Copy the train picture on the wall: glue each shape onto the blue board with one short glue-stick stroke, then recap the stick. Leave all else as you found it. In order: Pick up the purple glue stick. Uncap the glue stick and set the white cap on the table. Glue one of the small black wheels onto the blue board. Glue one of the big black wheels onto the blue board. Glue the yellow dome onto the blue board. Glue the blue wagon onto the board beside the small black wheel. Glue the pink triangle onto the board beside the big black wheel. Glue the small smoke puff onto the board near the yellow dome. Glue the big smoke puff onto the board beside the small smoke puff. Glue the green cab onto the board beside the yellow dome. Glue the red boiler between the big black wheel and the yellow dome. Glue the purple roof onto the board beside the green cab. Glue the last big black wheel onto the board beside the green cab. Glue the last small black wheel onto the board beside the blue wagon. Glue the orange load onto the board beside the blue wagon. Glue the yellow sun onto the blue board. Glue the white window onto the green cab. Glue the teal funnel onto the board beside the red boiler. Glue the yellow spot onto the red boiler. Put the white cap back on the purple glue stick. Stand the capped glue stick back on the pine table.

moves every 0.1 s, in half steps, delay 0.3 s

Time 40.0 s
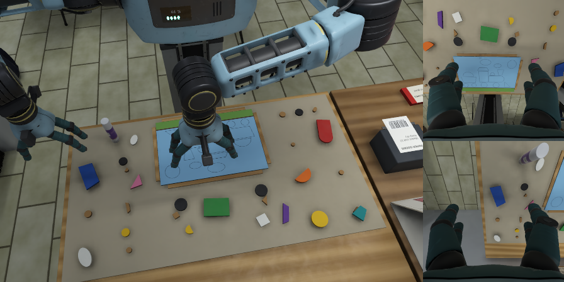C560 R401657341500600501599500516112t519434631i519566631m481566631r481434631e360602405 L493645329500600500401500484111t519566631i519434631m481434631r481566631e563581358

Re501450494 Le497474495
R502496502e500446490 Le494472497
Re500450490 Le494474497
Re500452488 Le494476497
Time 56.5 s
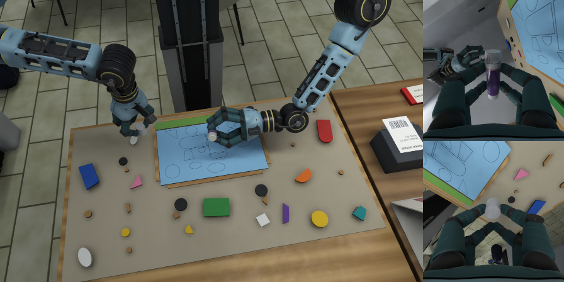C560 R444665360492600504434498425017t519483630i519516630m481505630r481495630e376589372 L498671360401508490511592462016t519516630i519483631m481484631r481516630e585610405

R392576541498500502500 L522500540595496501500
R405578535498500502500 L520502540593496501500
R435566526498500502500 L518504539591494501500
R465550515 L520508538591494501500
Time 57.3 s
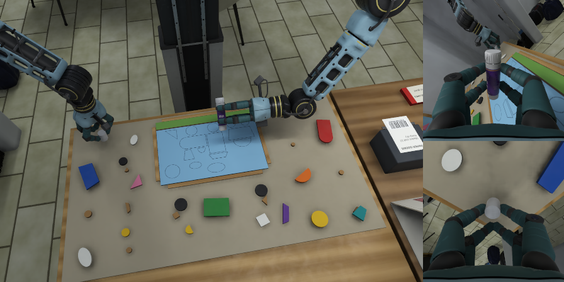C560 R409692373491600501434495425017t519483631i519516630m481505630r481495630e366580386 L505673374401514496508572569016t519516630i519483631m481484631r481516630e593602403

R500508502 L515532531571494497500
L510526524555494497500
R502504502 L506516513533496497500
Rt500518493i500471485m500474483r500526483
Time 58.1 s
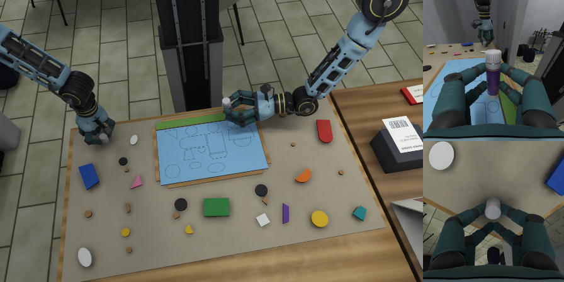C560 R409697373491600501434495425017t519483631i519516630m481505630r481495630e367583385 L510681383402517501501500600016t519516630i519483631m481484631r481516630e591603401

Rt500486500i500514500m500520500r500480500
Rt500488500
Rt500495500i500507500m500516500r500484500 Lt500478490r500465479
Rt500501500i500500501m500508500r500492500
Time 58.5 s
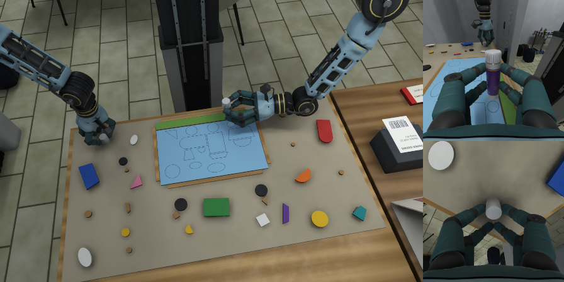C560 R409697373491600501434495425024t519480631i519520630m481508630r481492630e368583385 L510681383402518501501500600016t519516630i519483631m481484631r481516630e591603401

hold
hold
R500498500i500499500
R500494500
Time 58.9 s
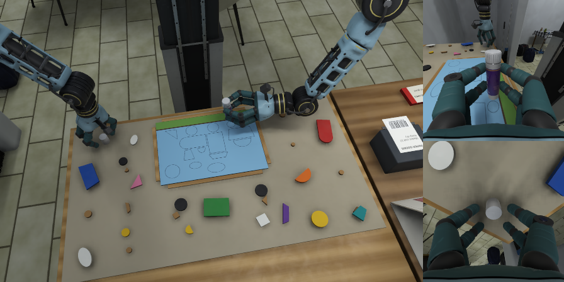C560 R409697373491600501434495425044t519470631i519530630m481526631r481474631e368583385 L510681383402518501501500600016t519516630i519483631m481484631r481516630e591603401

R498488500
R500478502
R500458502
R500442502
R500442502
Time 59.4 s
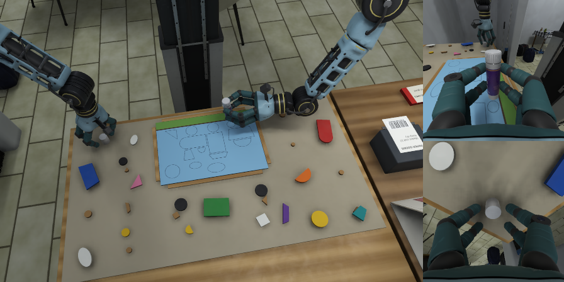C560 R409696373491600501434495425040t519472631i519528631m481528631r481472631e367582385 L510681383402518501501500600016t519516630i519483631m481484631r481516630e591603401

R500452502
R502472502
hold
hold
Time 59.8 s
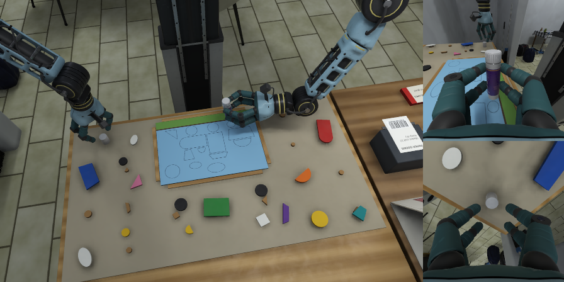C560 R409688373491600501434495425040t519472631i519528631m481528631r481472631e365576387 L510681383402517501501500600016t519516630i519483631m481484631r481516630e591603401

hold
R500498502
hold
hold
hold
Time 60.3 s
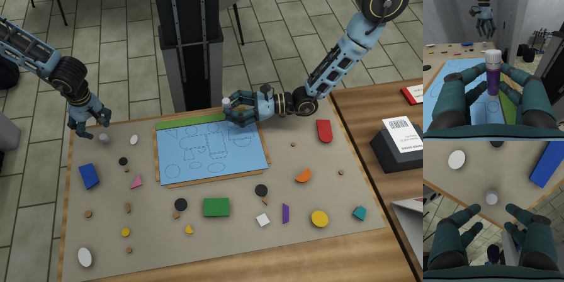C560 R409684373491600501434495425040t519472631i519528631m481528631r481472631e364574387 L510681383402518501501500600016t519516630i519483631m481484631r481516630e591603401

Rt500498501i500502501m500502501r500498501
Rt500489503i500511503m500512503r500488503
Rt500476503i500525503m500525503r500475503
Rt500468500i500533500m500533500r500467500
Rt500473497i500529497m500529497r500471497
hold
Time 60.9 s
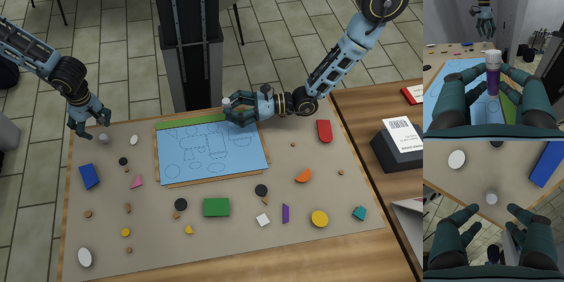C560 R409684373491600501434495425052t519465633i519533633m481533633r481467633e364574387 L510681383402518501501500600016t519516630i519483631m481484631r481516630e591603401

Rm500509498r500491498
hold
hold
Ri500501500 L501498504
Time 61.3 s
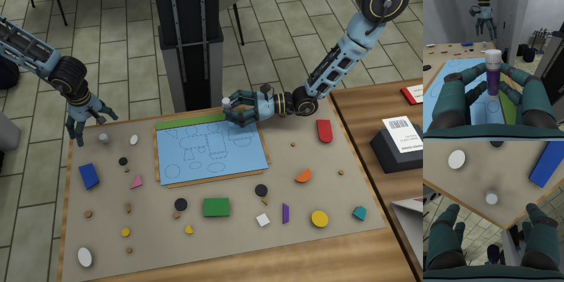C560 R409684373491600501434495425112t519435631i519564632m481564631r481436631e364574387 L510681383402518501501500600016t519516630i519483631m481484631r481516630e591603401

Re498502500 Le507500495
R500498502e496504501 Le513502496
Re493506505 L500498500e518506499
Re493508507 Lt500479491i500537475e522510502
R502498502e492510509 Le526512504
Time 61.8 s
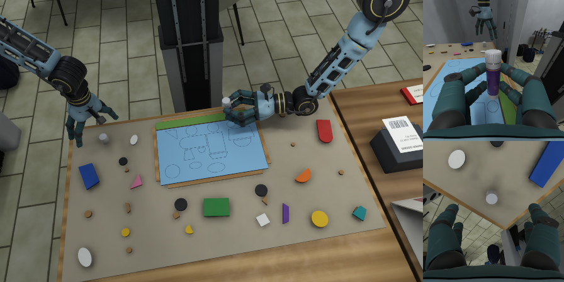C560 R409684373491600501434495425112t519434631i519566631m481566631r481434631e364574387 L510681384402518501501500600016t519516630i519483631m481484631r481516630e592602401

Re492512511 Le528514505
Re492512511 Le527516506
Re494512513 Le525516506
Re494512511 Le521516508
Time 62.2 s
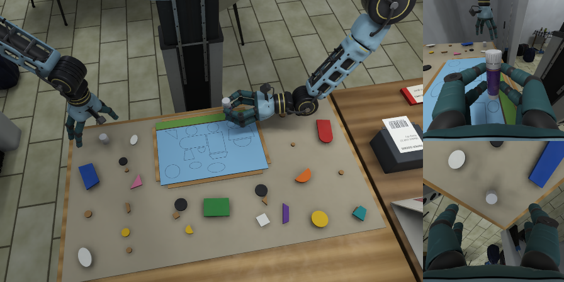C560 R409684373491600501434495425112t519434631i519566631m481566631r481434631e363575388 L510681383402518501501500600016t519516630i519484631m481484631r481516630e595604401

R500500502e496510512 L502500502e517514507
R500502502e497508508 Le513512504
Re499506506 L499502504
hold
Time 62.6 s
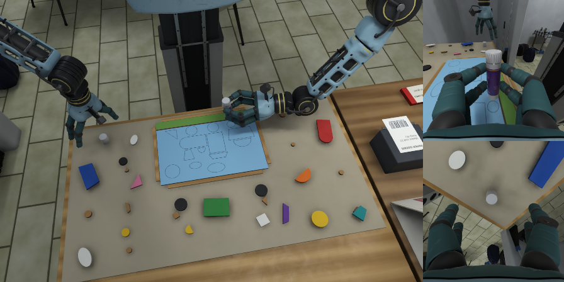C560 R409684373491600501434495425112t519434631i519566631m481566631r481434631e361577391 L510681383402518501501500600016t519516630i519484631m481484631r481516630e600607402

L500500502
hold
hold
R503498496t500511500i500489500m500489500r500511500
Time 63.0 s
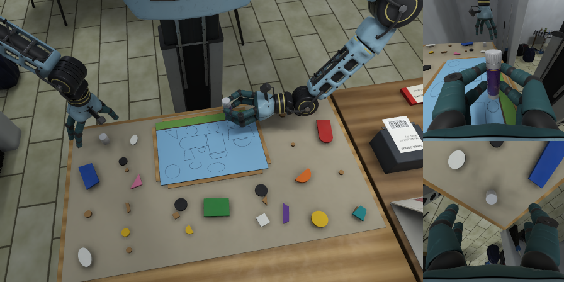C560 R409684373491600501434495425112t519434631i519566631m481566631r481434631e361578392 L510681383402518501501500600016t519516630i519484631m481484631r481516630e602608403

R504496490t500513500i500488500m500488500r500512500
R505494483502500500500t500512500i500488500m500489500r500511500
R506492479t500511499i500489499m500490499r500510499
R508490477t500512496i500489500m500490500r500510500
R510488477502500502500t500512491i500489495m500489497r500511497
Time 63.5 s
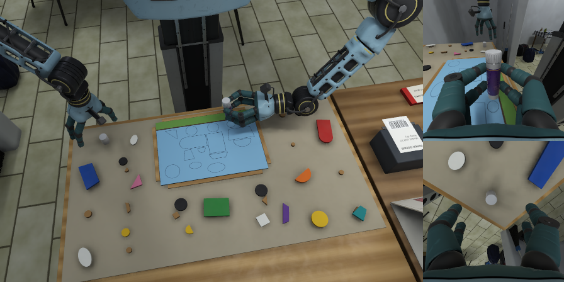C560 R409684372491600501434495425100t519443631i519559632m481559632r481441632e361578392 L510681383402518501501500600016t519516630i519484631m481484631r481516630e602608403

R511488480t500518483i500488489m500489491r500511491
R513488484502500502500t500515485i500484484m500487486r500513486
R512488488502500500500t501512488i500485484m500485483r500515483
R514488490504500501500t501508493i500488488m500487486r500513486
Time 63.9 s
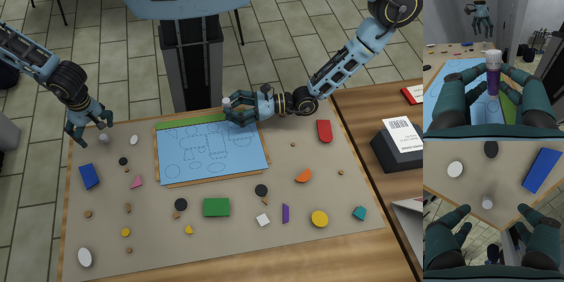C560 R410683368490599502434495425073t519457627i519546631m481547631r481453631e361580390 L510681383402518501501500600016t519516630i519484631m481484631r481516630e602608403

R514488490t500507496i500491491m500490490r500510490
R516488490t500502498i500492495m500491494r500509494
R515490492502500502500t500501499i500501500m500497499r500503499
R515492494t500504499i500499500m500498500r500502500
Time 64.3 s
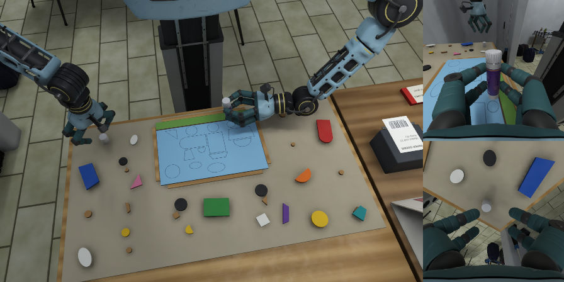C560 R412680365489599504434496425039t519474611i519529614m481530615r481470615e362582389 L510681383402518501501500600016t519516630i519484631m481484631r481516630e602608403

R515494496504500501500t500501500i500499499m500499499r500501499
R515496496t500501499i500495497m500496497r500504497
R514500498502502500500t500501499i500494497m500495497r500505497
R514502498502502502500t500501500i500498499m500498499r500502499
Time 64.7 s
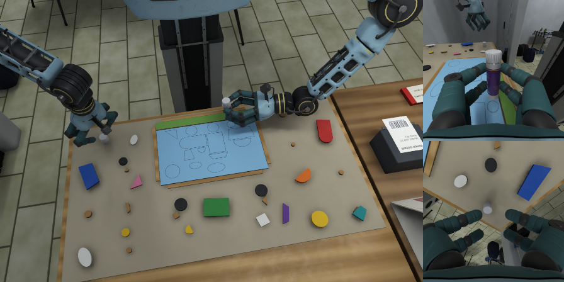C560 R415679363489599506434497425031t519478609i519525611m481524611r481476611e362584387 L510681383402518501501500600016t519516630i519484631m481484631r481516630e602608403

R513506496t500502500i500498499m500497499r500503499
R515508494502500500500t500500501i500501501m500500501r500500501
R514512490502500500500
R514516490504500501500m500501501r500499501
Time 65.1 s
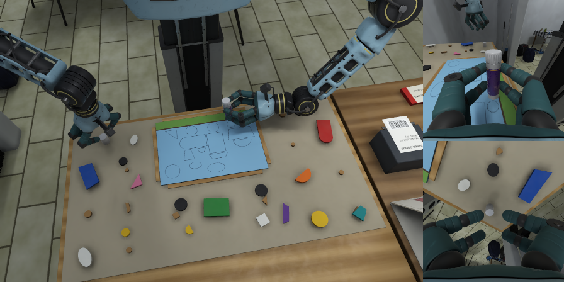C560 R417679362488599507434498425024t519480608i519520608m481520608r481480608e363586385 L510681383402518501501500600016t519516630i519484631m481484631r481516630e602608403

R512520488
R512522488502500500500
R512526488502500500500
R512530490
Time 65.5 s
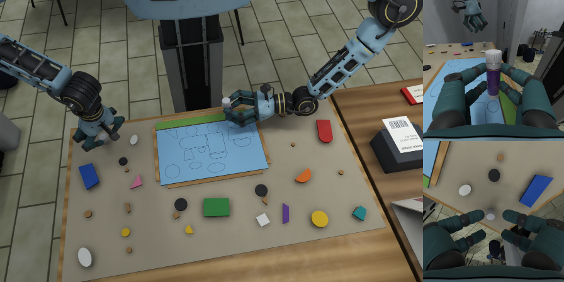C560 R420681361488599509434498425025t519480609i519520609m481520609r481480609e365590383 L510681383402518501501500600016t519516630i519484631m481484631r481516630e602608403

R514536490502500502500
R514540488502500502500
R514542488
R512540490502500500500
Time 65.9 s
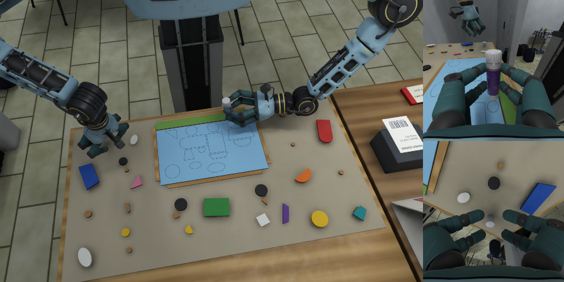C560 R422685358487599511434500425025t519480609i519521609m481520609r481480609e367595380 L510681383402518501501500600016t519516630i519484631m481484631r481516630e602608403

R510534491
R507526493
R503516496500500500500
R502506500
